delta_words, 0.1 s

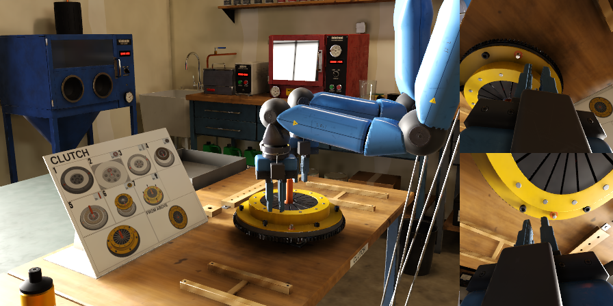R 198 400 1383, 0 100 0, -99 0 -14, 17. L 106 399 1136, 0 100 0, -100 0 -2, 18. Base. Camera 1343, 0 23 97, 100 1 0

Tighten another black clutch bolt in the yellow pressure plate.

R right 10 down 2 near 6 ccw 28 L left 11 down 1 away 6 ccw 27
